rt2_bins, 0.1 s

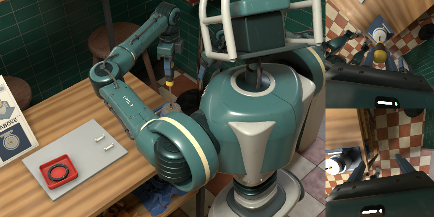R 447 -300 189, 27 3 -96, 8 -100 -1, 86. L 435 -93 317, 0 1 -100, 54 -84 -1, 29. Base. Camera -403 612 1172, 57 -45 -69, -66 -75 -5

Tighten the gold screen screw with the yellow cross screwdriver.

0 128 128 128 128 128 128 56 129 128 128 128 127 170 254 128 128 128
